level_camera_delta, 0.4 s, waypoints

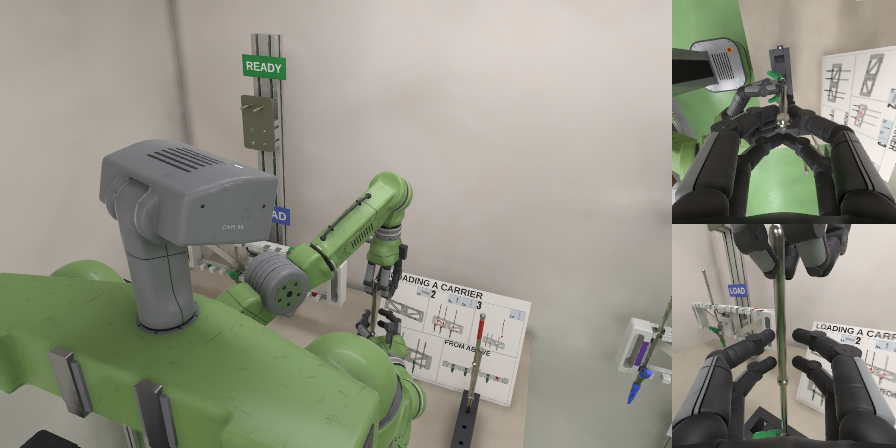R 110 735 916, -15 0 99, 99 0 15, 18, tips 19 -17 147, 18 17 147, -18 17 147, -18 -17 147. L 123 646 914, 0 100 0, 51 0 86, 6, tips 19 9 146, 18 -12 146, -18 -6 146, -18 4 146. Base. Camera 1056, 1 46 89, 100 -2 0

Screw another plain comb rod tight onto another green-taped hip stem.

R500499500500500500501t500500500i500499500m500500500r500500500 L487500491500601500494t500491496i500514494m500514493r500485492 B500499500
